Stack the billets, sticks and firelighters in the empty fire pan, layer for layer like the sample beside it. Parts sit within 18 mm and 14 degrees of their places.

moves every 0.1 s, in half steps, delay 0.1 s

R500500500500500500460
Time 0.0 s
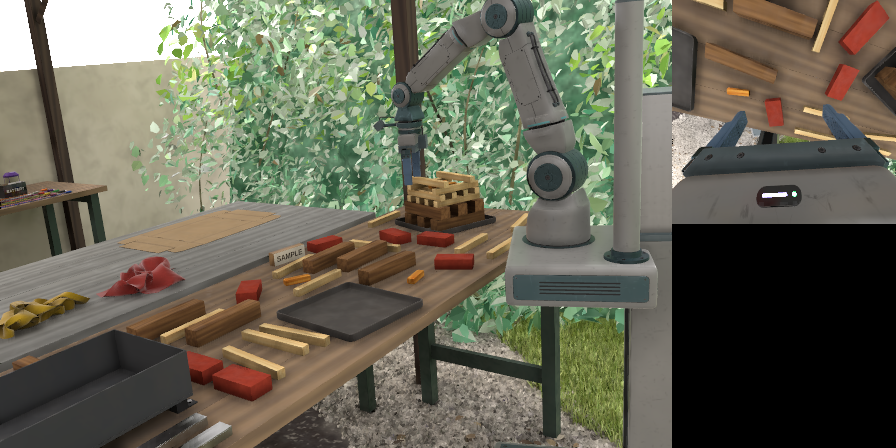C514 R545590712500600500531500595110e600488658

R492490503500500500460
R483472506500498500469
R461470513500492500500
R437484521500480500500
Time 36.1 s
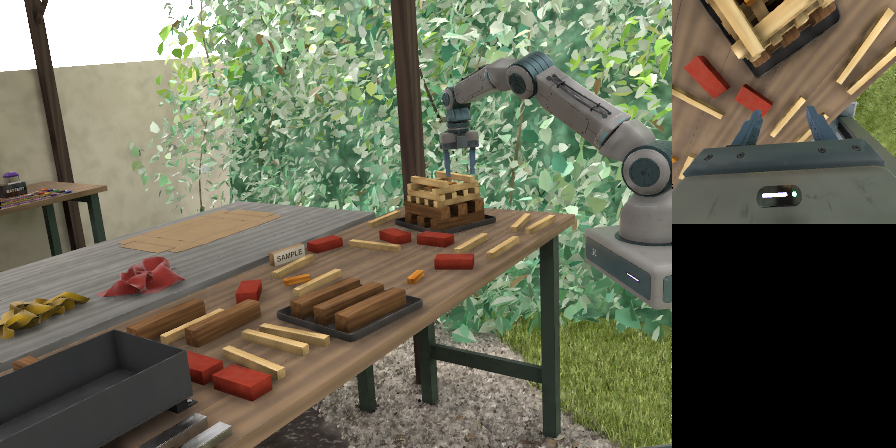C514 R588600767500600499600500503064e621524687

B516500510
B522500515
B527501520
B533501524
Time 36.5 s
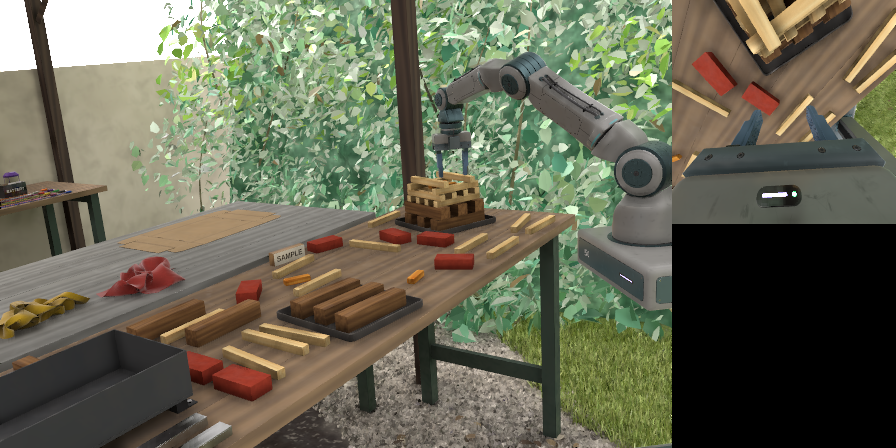C514 R580600765500600499600500505064e614524685

B538501526
R496500498 B544501527
B549502531
B553502534
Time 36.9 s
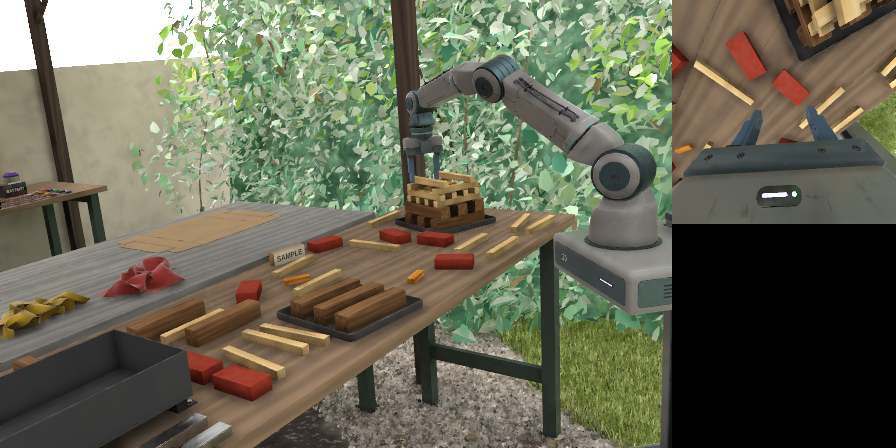C514 R555600756500600499599500512064e595524679

B557502536
B561503536
B565503539
B568503541
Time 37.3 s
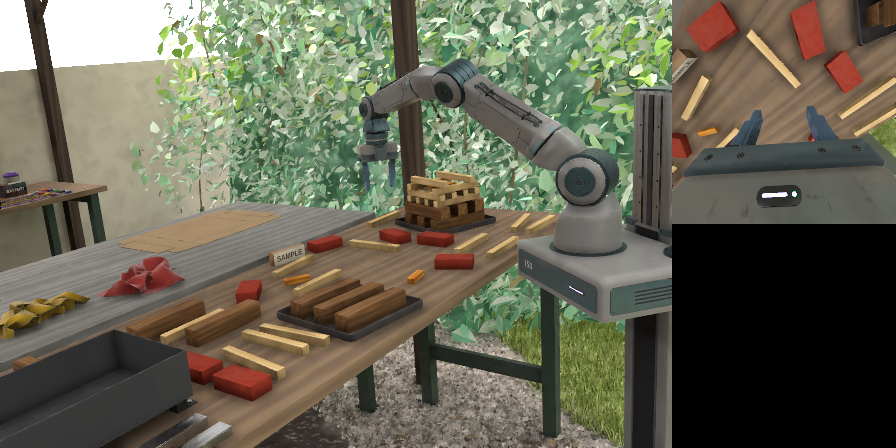C514 R519600739500600499598500522064e567524667

B571503541
B573503543
B574504544
B575504545
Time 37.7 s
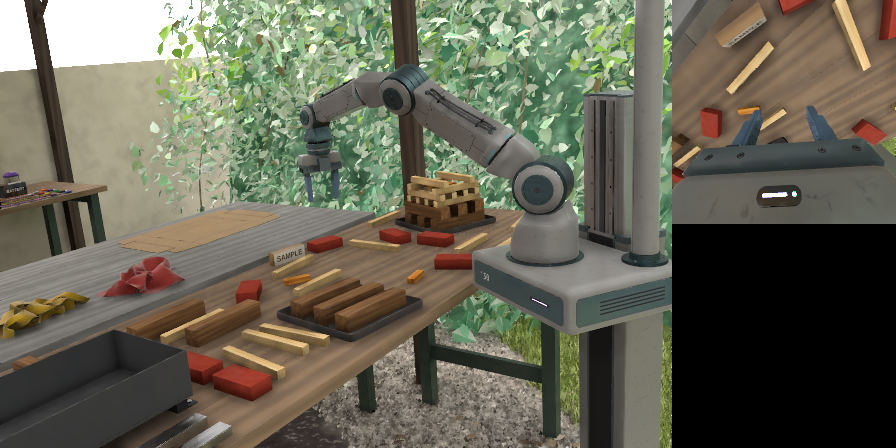C514 R477600714500600499594500534064e533524648

B576504544
B577503542
B576503543
B575504544
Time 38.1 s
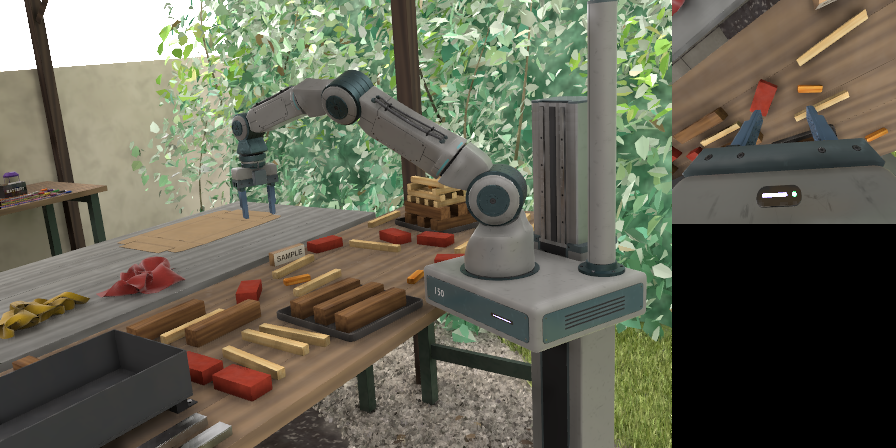C514 R436600681500600499589500546064e500524624

B573504545
B572503542
B570503539
B567503538
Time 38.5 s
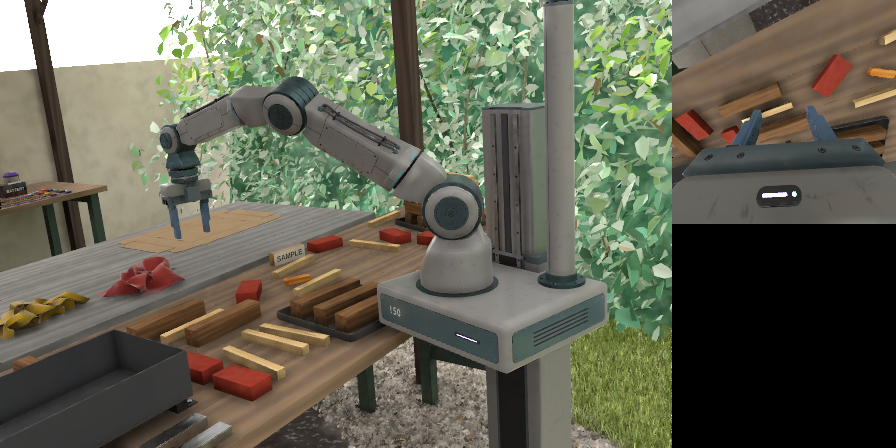C514 R400600644500600500582500558064e471524596

B563503538
B560502534
B556502532
B551502530
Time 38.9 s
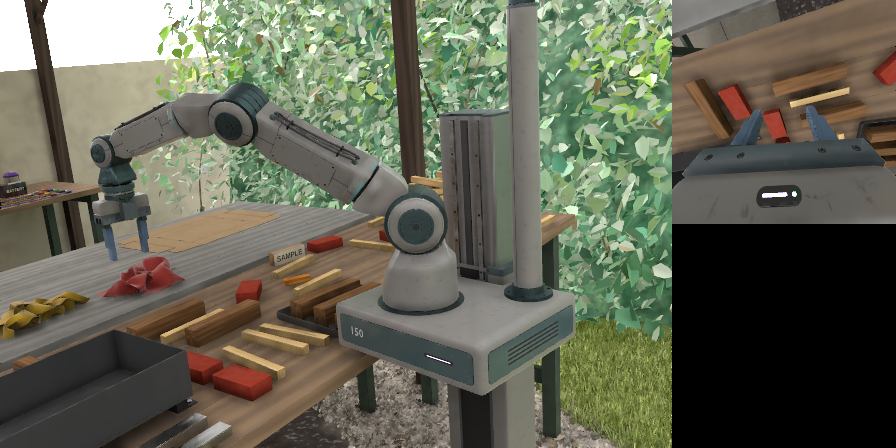C514 R373600608501600500575500567064e449524568

B546502528
B542502523
R501500502 B537501520
R501500502 B531501516
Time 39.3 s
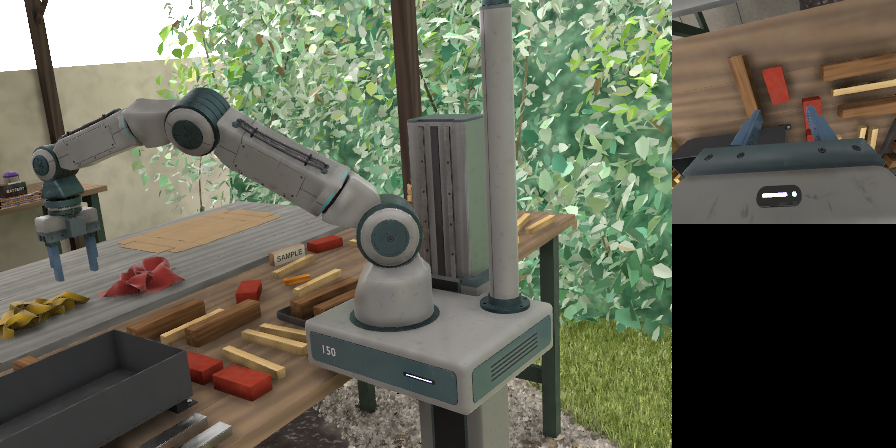C514 R355600580501600500569500573064e435524546

R502500503 B525501513
B519501510
B513501506
B507501503
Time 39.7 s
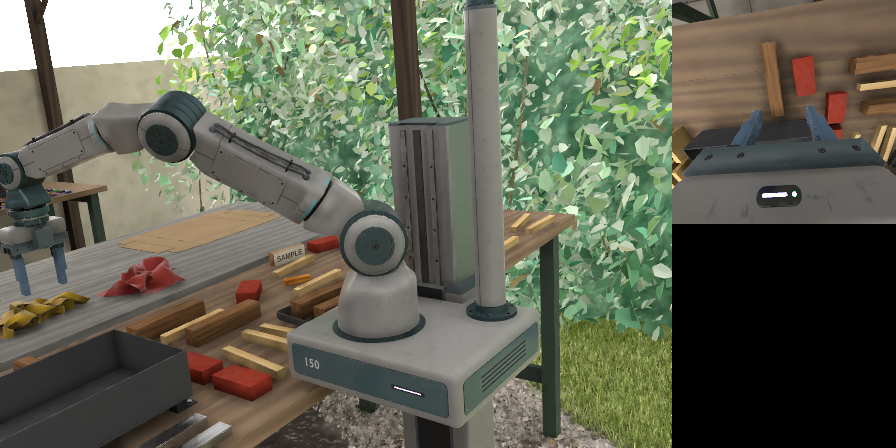C514 R347600564501600500565500576064e428524534

R501498502
hold
hold
hold
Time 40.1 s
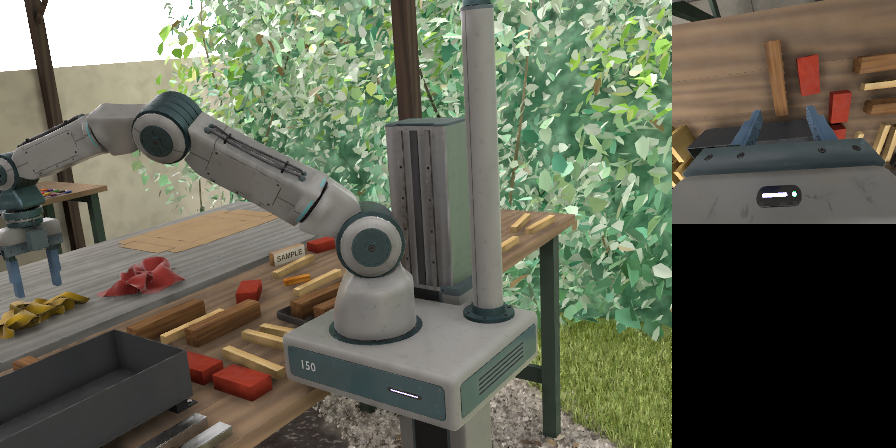C514 R346600562501600500565500576064e427524533

hold
hold
hold
hold
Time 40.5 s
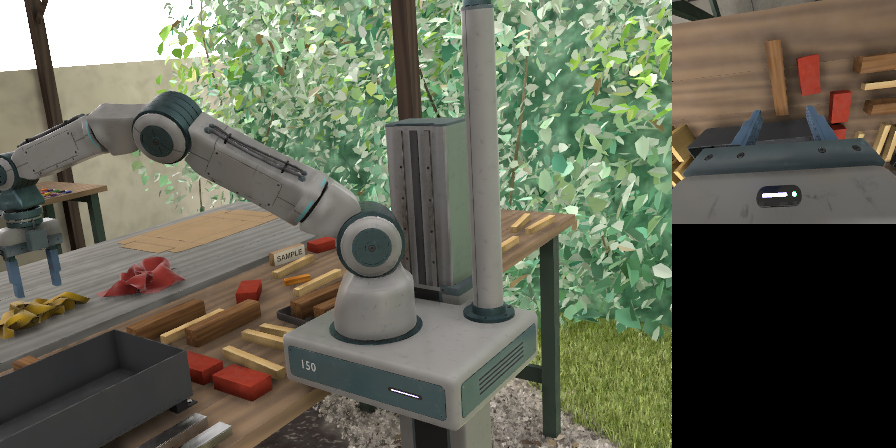C514 R346600562500600500565500576064e427524533

hold
hold
R499518498 B500500500
R495540496
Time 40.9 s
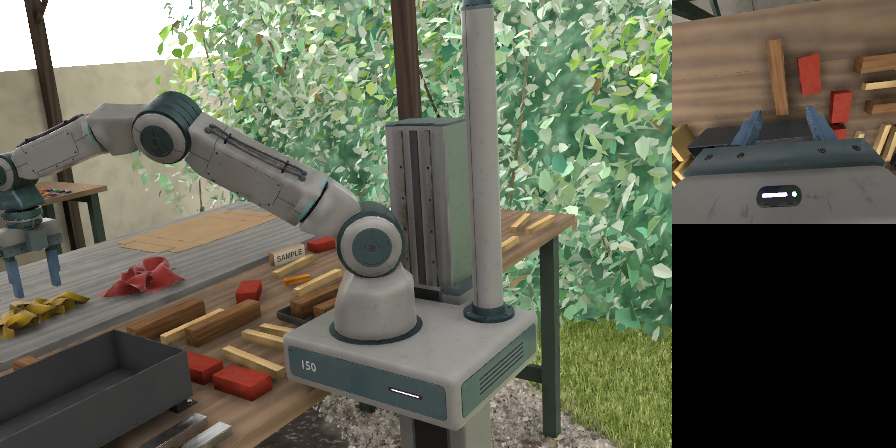C514 R346600562500600500565500576064e427524532

R491560494500498500500
R490570492
R491582494500498500500
R491590494500498500500
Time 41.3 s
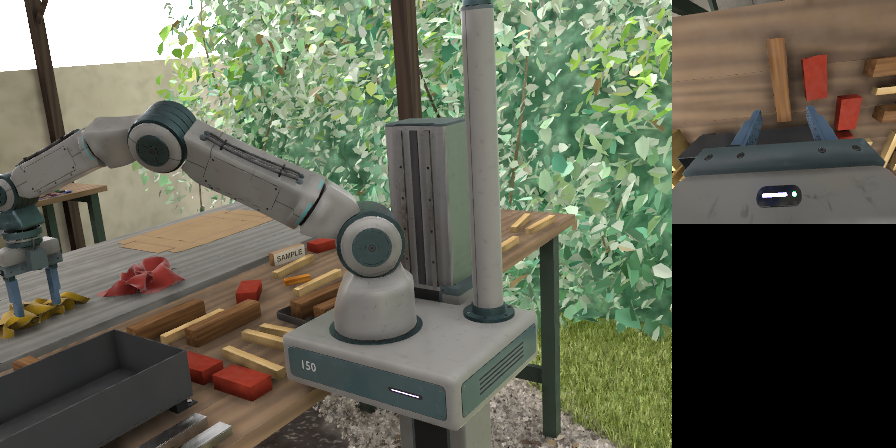C514 R344611561500600500564500577064e424528532

R492592495500498500500
R495588496
R498578497
R499566498
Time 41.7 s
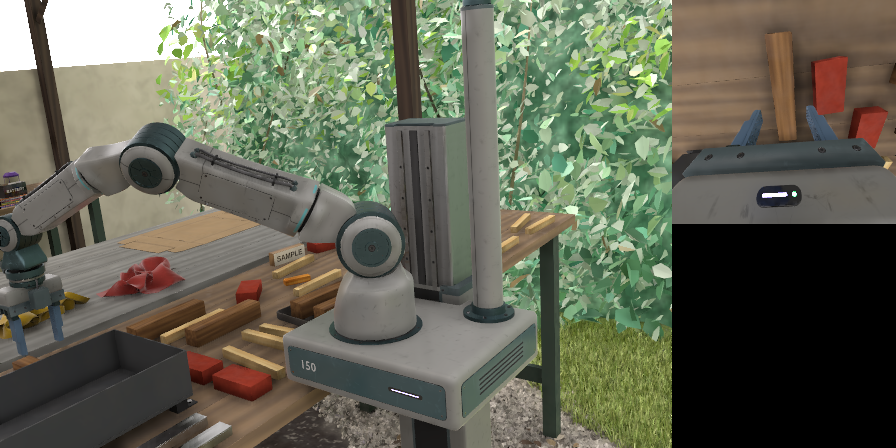C514 R343630559501600500563500578064e419537532

R500554500
R500544500
R500534500
R500524500
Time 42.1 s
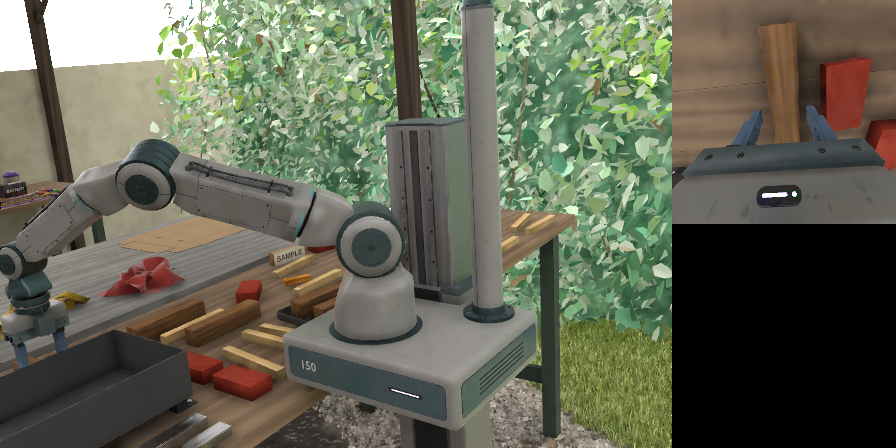C514 R343642559501600500563500578064e417544533

hold
R500504500
hold
R500500500500500500466
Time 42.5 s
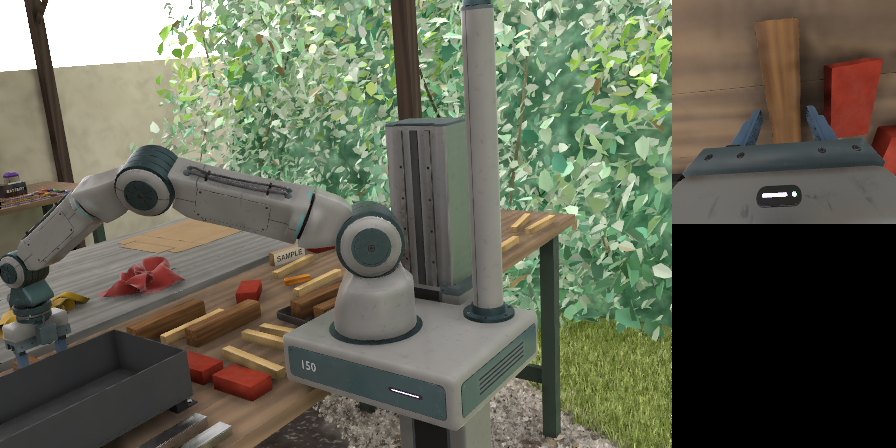C514 R343645559501600500563500578064e416545533

hold
hold
hold
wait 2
R500476500
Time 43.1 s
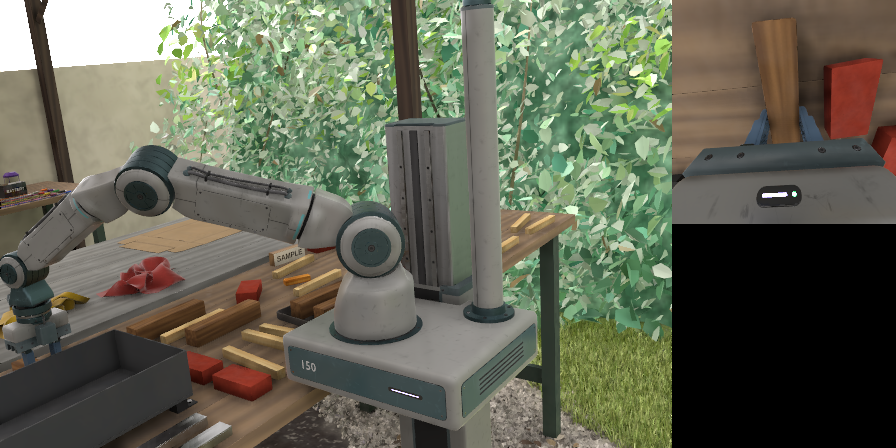C514 R343645559501600500563500578040e416546533

R502452503
R508432516
R521428534
R539440558
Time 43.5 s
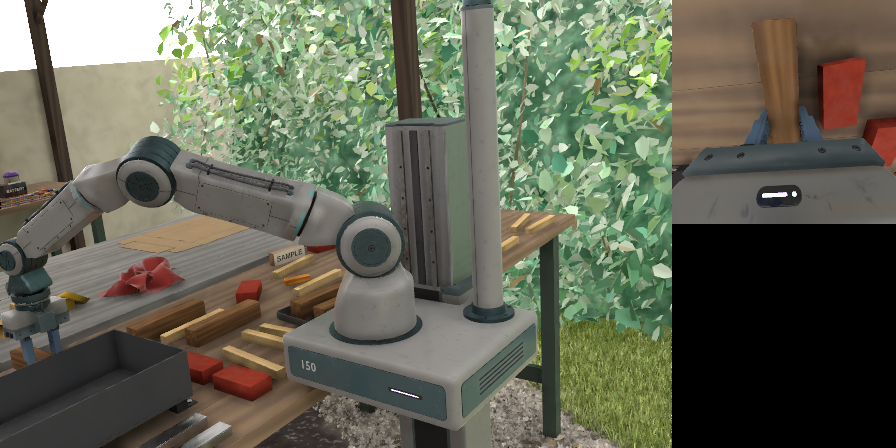C514 R343637561500600500563500578040e418541533

R557458578500502500500
R570474584
R576480582500502500500
R580482577500502500500
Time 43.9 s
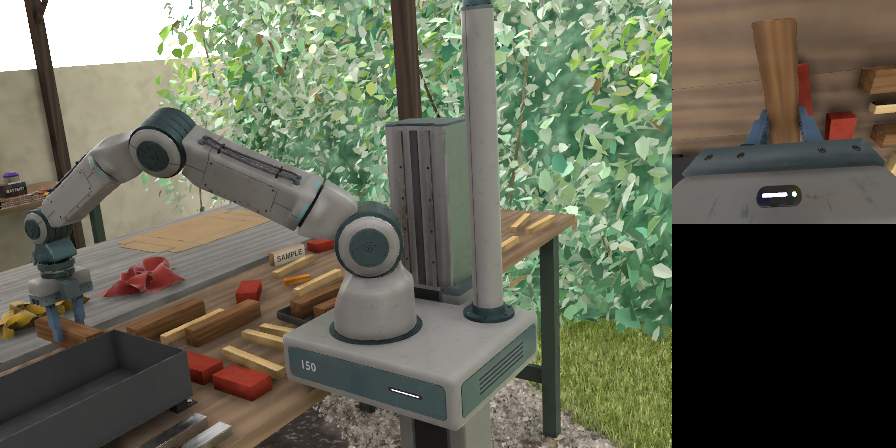C514 R354628575500600499564500577040e424529539

R582484573
R586486571502502499500
R587486570
R590486566499502498500
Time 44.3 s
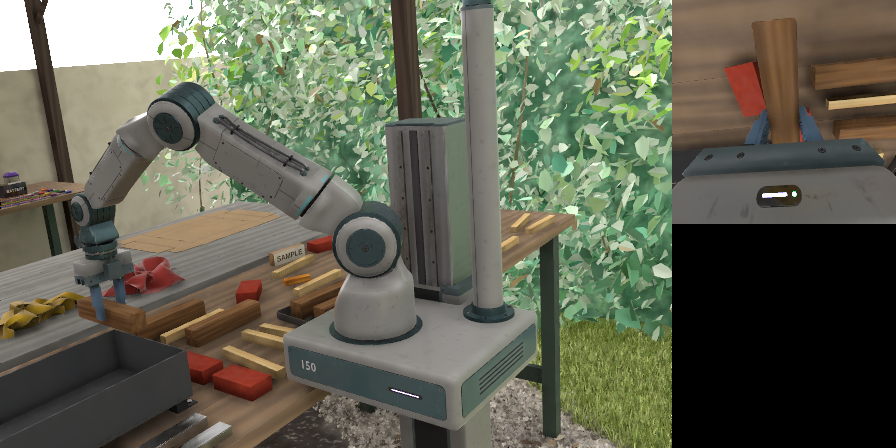C514 R371625591500600500565500576040e432520546

R592488562499504498500
R593490560
R593490557500502500500
R595490556
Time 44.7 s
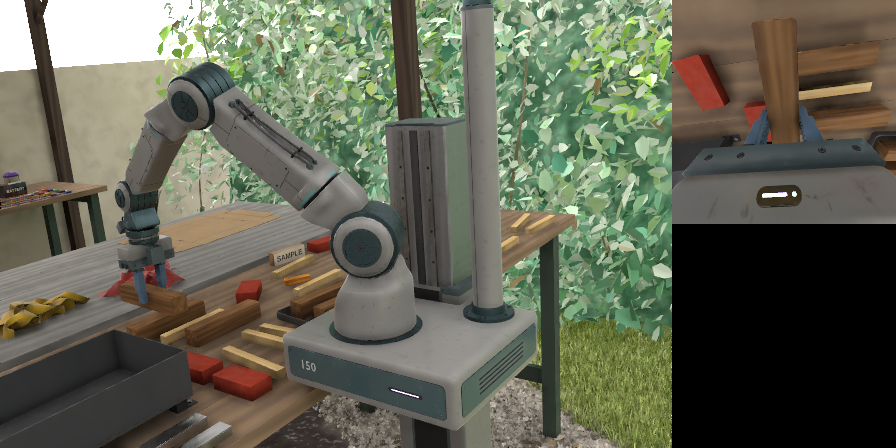C514 R390623604501600500566500575040e440513553

R598490554500502500500
R599490551
R601490550500502500500
R601490547
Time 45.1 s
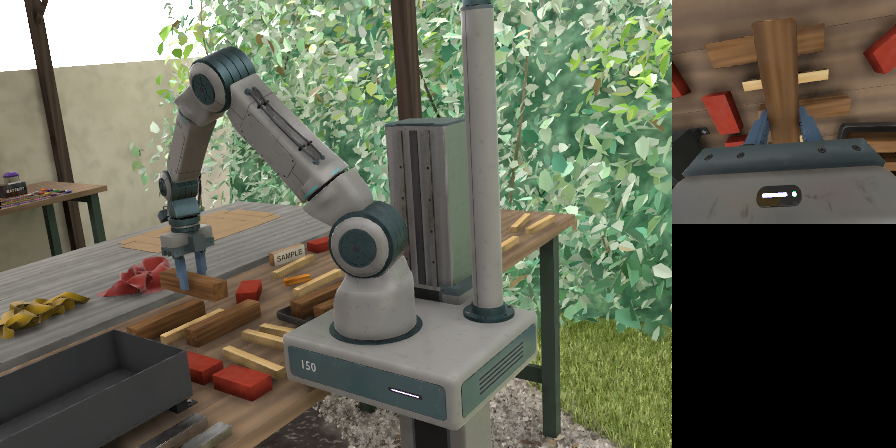C514 R411621616500600499567500574040e449507559

R602490544500502500500
R602490541502504499500
R604492540
R605492538
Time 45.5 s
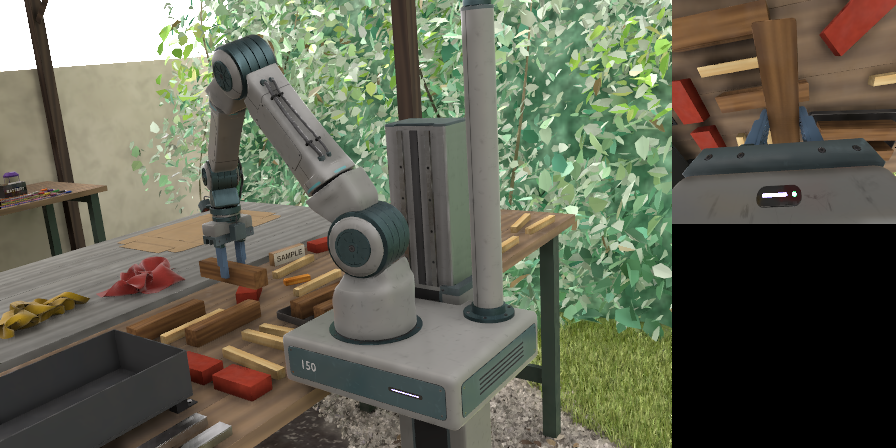C514 R432619625500600500568500573040e458503564

R607494534500502500500
R608494531
R608494528500502500500
R609494526499502498500
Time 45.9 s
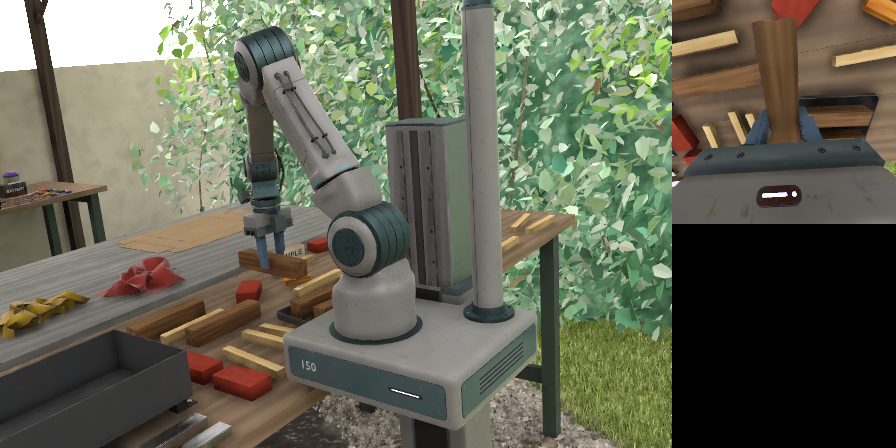C514 R455618633500600500569500572040e468500569

R609494523
R609496518500502500500
R610498513
R610498508502504499500
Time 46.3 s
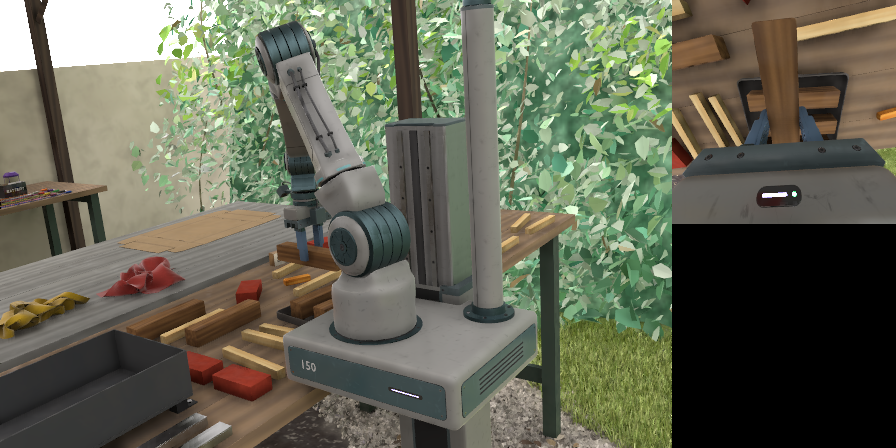C514 R478617638500600499570500572040e477498573

R606500503
R593504497
R577510494
R551516494
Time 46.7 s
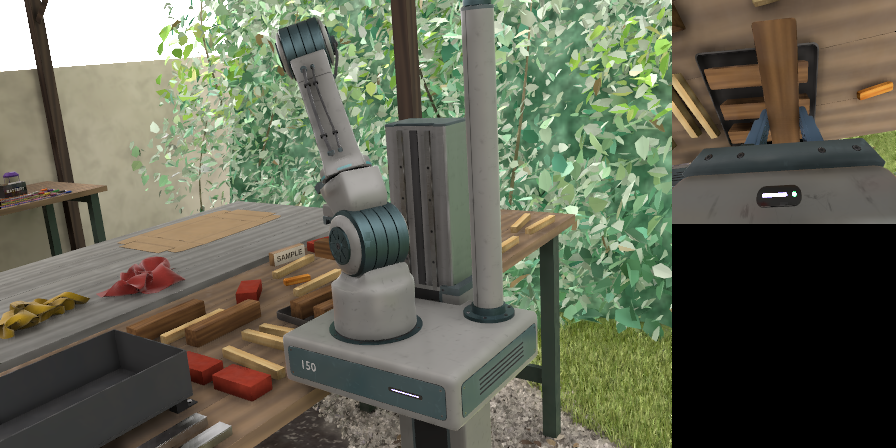C514 R500618638500600500571500570040e486497577

R529520493
R512514497
hold
hold
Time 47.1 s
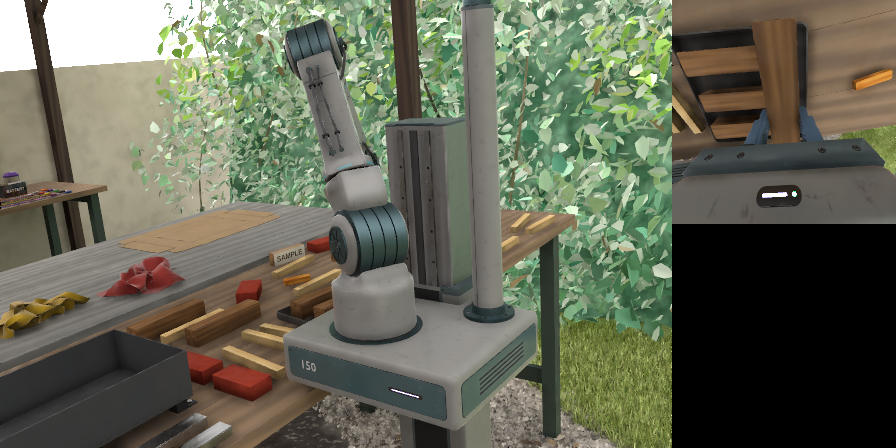C514 R507621637501600500571500570040e488498580

hold
R501516497
R501536497
R501550497
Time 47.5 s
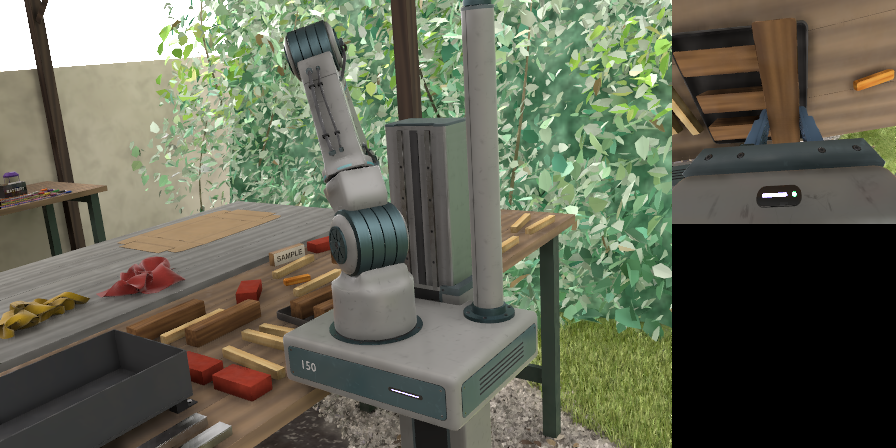C514 R507624637501600500571500570040e488499580

R500550500
R502540499
R502528499500502500510
R499512498
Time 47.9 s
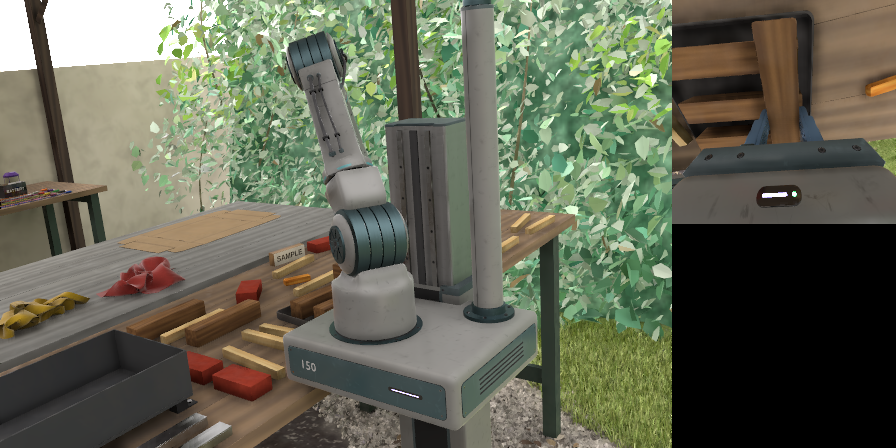C514 R508633637501600500571500570040e488504587

R499504498500500500500
R500500500
hold
hold
R500500500
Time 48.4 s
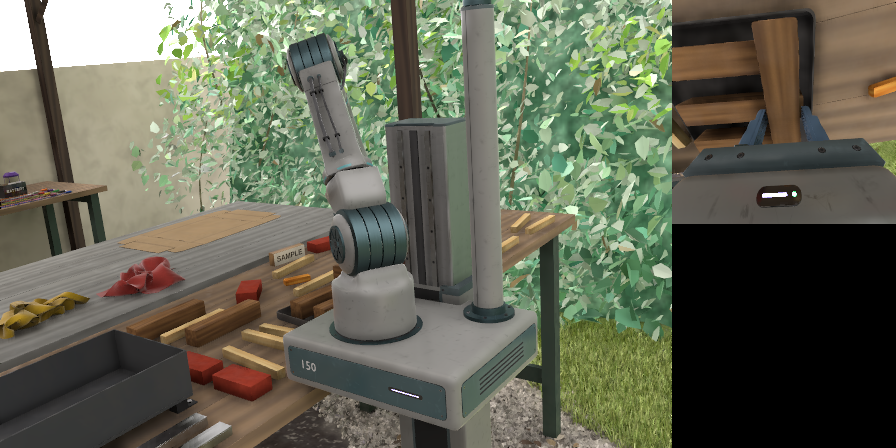C514 R507634637501600500571500570050e488504588

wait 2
R500478500
R497454499500500500515
R488432496500502500500
R475424490500506500500
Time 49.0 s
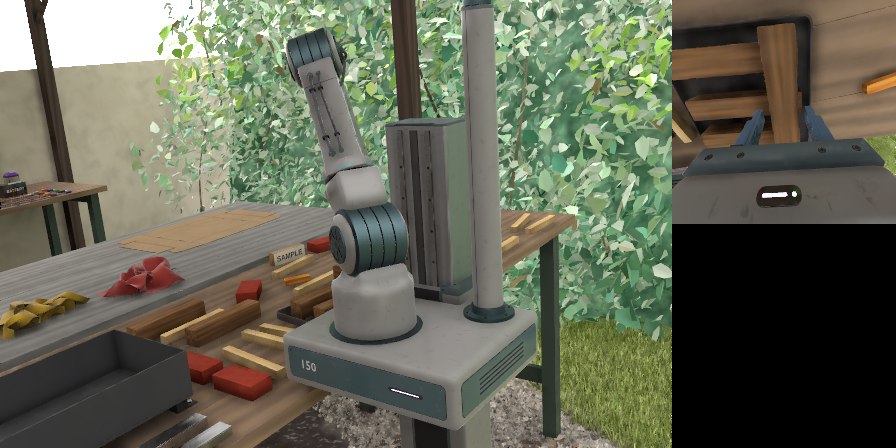C514 R507628637501600500571500570065e488502585

R452432483500516500500
R434450478498526501500
R426468476498534501500
R428480477500536500500
